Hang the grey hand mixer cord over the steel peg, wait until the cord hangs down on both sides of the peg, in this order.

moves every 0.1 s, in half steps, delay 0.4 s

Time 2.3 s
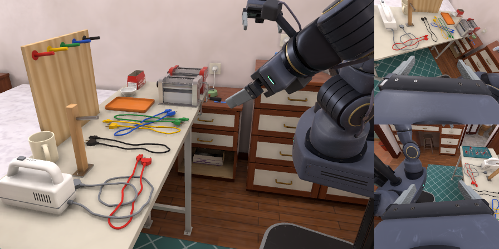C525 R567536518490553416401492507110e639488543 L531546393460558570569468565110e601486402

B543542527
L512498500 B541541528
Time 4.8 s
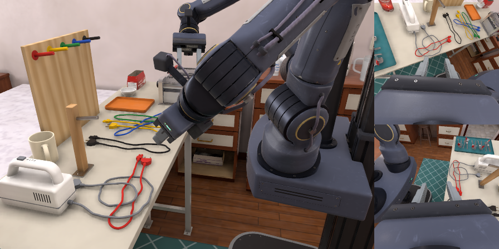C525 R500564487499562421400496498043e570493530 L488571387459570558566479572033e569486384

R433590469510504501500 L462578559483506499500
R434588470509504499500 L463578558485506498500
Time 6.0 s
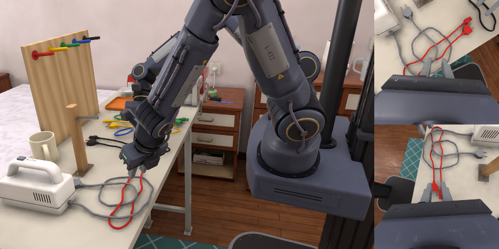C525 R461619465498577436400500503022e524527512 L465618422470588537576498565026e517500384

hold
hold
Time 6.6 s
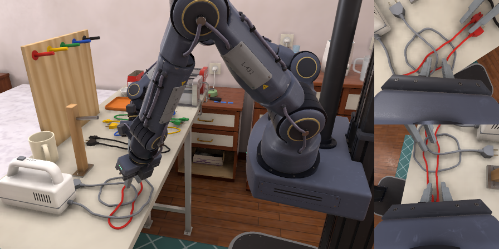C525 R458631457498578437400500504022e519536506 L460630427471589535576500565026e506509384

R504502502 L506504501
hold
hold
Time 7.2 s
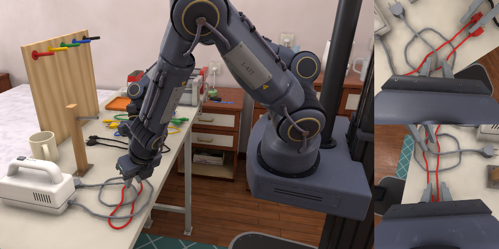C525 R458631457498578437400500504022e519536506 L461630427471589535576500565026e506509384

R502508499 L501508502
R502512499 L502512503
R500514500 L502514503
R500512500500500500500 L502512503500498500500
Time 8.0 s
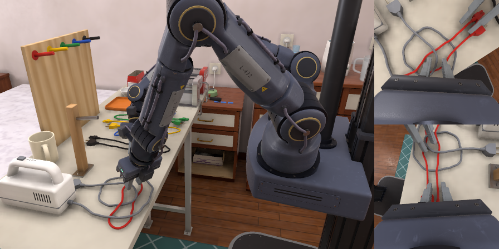C525 R458633457498578437400500504022e519537506 L460632428471589535576500565026e504511383

R501512502 L503514501
R501514502 L503514501
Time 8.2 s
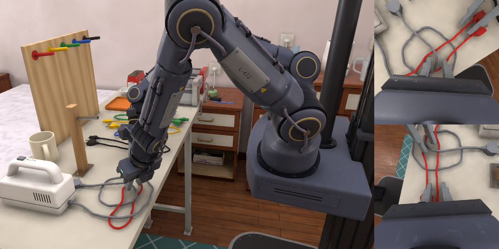C525 R458634457498578437400500503022e518538506 L460633428470589534576500565026e503512383

R502500503 L503502501
hold
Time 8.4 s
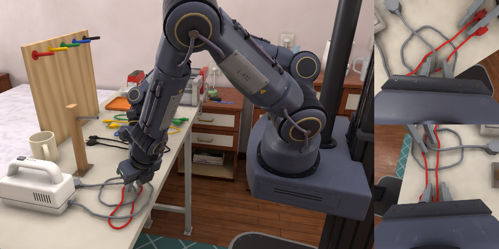C525 R458635457498578437400500503022e518539506 L460634428470589534576500565026e503513382

L503502501
hold
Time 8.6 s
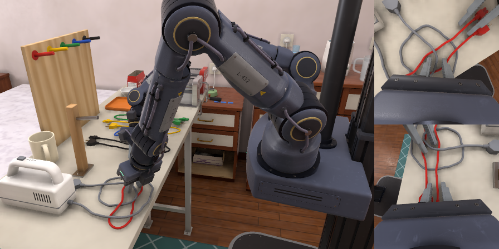C525 R458636456498578437400500504023e517540506 L460635428470589535576500565026e502515381

hold
hold
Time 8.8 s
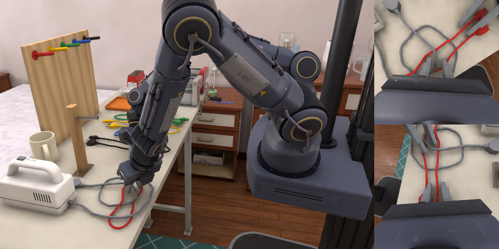C525 R458636456498578437400500504022e517540506 L460635428471589535576500565026e502515381

R501500502500500500478 L502502499500500500474
hold
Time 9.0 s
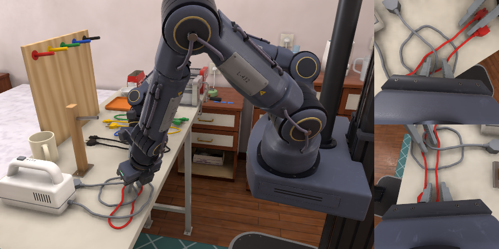C525 R458636457498578437400500504022e518540506 L460635428471589535576500565026e502514381

hold
hold
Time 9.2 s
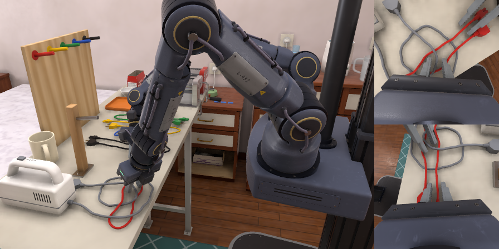C525 R458636457498578437400500504022e518540506 L460635428470589535576500565026e502514381

hold
hold
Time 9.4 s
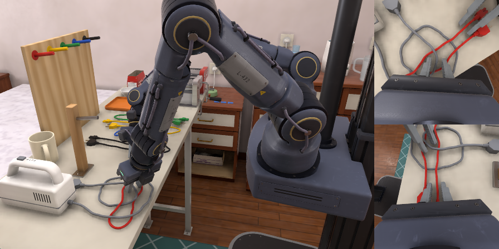C525 R458636457498578437400500504022e518540506 L460635428471589535576499565026e502514381

hold
hold
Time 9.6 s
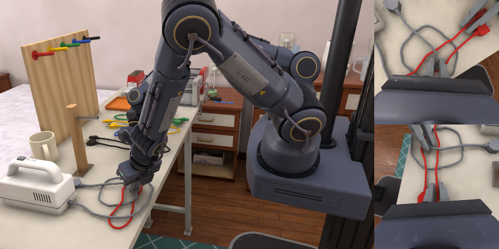C525 R458636457498578437400500504006e518540506 L460635428471589535576500565007e502514382

L507484503501506502500
L508462505501512502500
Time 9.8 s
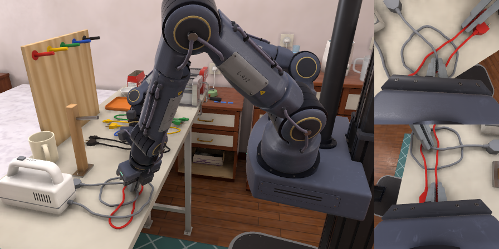C525 R458636457498578437400500504005e518540506 L460635428471589535576500565005e502514382

L508438505501518502500
L507422507502524499500
L509414506502526499500
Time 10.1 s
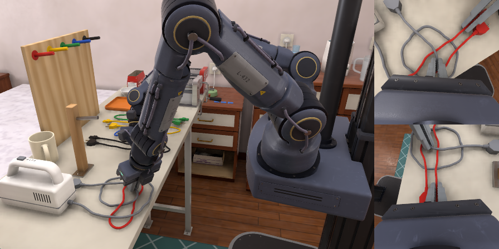C525 R458636457498578437400500504005e518540506 L460635428471589535576500565005e502514382

L510412508503526501500
L510414508503526501500
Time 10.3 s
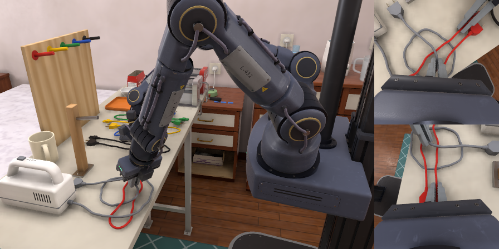C525 R458636457498578437400500504005e518540506 L461630428472589537579500561005e505511383

L505414508501526502500
L498418515501526502500
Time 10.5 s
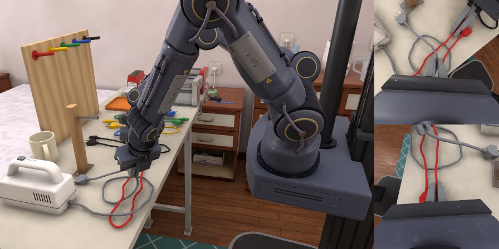C525 R458636457498578437400500504005e518540506 L461621429475588540584499554005e510505387

L492418524503526501500
L479424534503526501500
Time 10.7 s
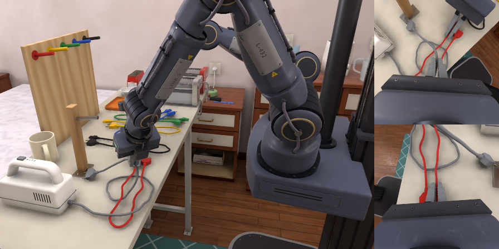C525 R458636457498578437400500504005e518540506 L462612430479588543589499546005e516499390

L470436542503524501500
L459450552503524501500
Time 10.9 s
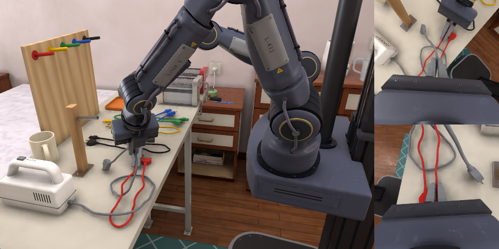C525 R458636457498578437400500504005e518540506 L462603430482588545593500538005e522495390

L453460557503526501500
L450472560503524501500
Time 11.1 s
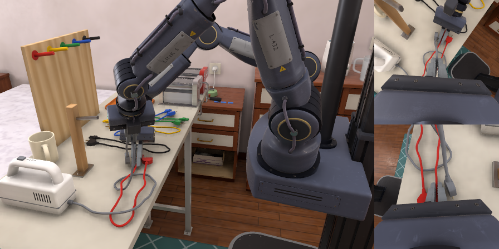C525 R458636457498578437400500504005e518540506 L461595433486587547596499529005e526493390

L450480560502524503500
L458486550502520503500
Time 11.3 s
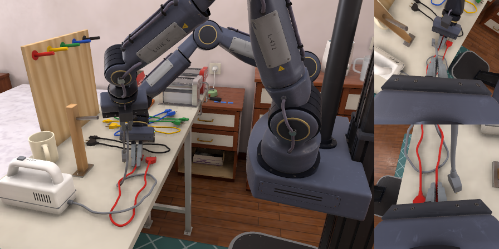C525 R458636457498578437400500504005e518540506 L457588438490587549598499521005e526493392

L470490538503516501500
L484494520503508501500
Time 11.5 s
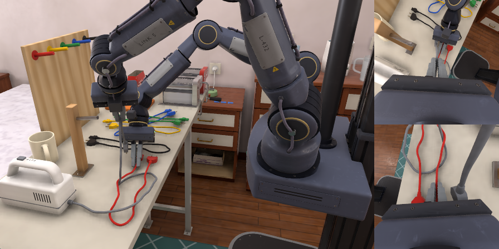C525 R458636457498578437400500504005e518540506 L452585443495587550599499512005e521495395

L495498508
hold
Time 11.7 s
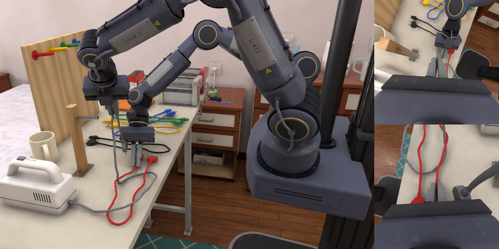C525 R458636457498578437400500504005e518540506 L447583449498586550600500503005e516497398

hold
hold
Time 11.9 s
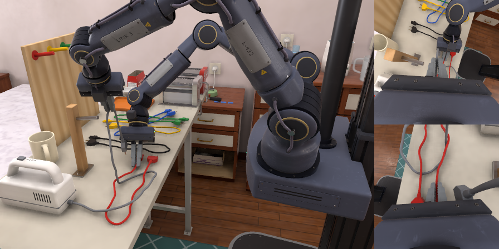C525 R458636457498578437400500504005e518540506 L444582452501586551600499498005e512500401

hold
L502500503
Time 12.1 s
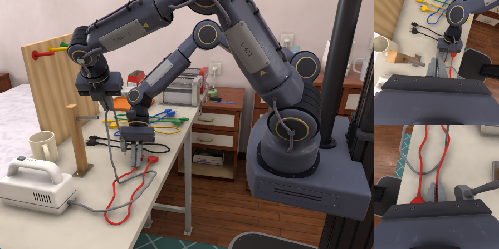C525 R458636457498578437400500504005e518540506 L443582453501586551600500498005e511500401

L502498503
hold
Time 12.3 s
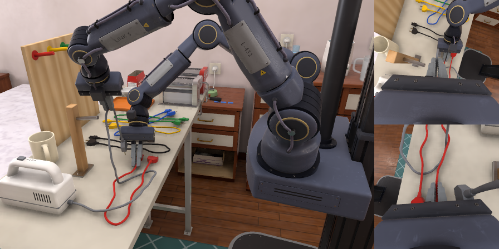C525 R458636457498578437400500504005e518540506 L443582453501586551600500498005e512500401

hold
hold
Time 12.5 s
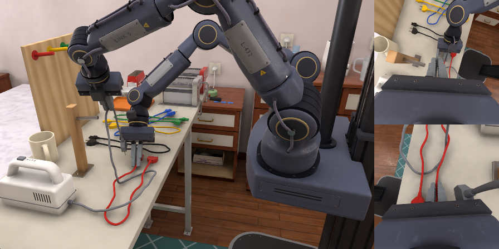C525 R458636457498578437400500504005e518540506 L443582453501586551600500498005e512500401

hold
L492488503
